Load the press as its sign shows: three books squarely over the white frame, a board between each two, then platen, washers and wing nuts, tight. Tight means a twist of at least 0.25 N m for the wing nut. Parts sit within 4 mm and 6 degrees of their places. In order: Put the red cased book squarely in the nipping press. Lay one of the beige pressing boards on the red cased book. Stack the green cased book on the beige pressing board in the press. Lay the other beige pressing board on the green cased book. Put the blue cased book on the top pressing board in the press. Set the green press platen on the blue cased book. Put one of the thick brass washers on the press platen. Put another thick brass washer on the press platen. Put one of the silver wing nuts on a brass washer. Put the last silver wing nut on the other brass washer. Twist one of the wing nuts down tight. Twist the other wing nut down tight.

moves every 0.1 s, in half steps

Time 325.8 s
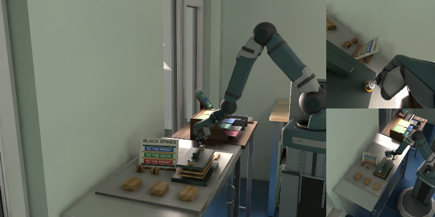C513 R544635650489599506414487550000t521544580i517550625m506544574e607506617

R545500513500506500500i499504501
R540500495
R530502485i500499500
R521502480500498500500
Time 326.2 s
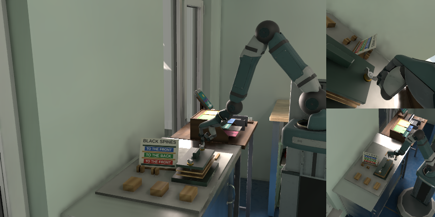C513 R550635649489599507415487551000t521544580i516556627m506544574e610504617

R516502477i500497499
R510502478500496500500
R507502479i501491498
R502500477500496498500i502489497
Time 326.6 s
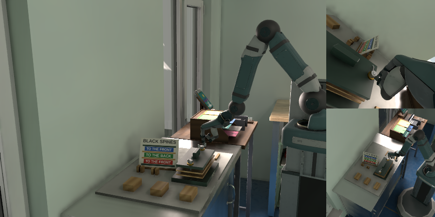C513 R552635646488599507414486550000t521544580i515560628m506544574e610504616

R500500478500496498500i502488497
R501502480i502487497
R499502484500498500500i502487496
Ri502486496
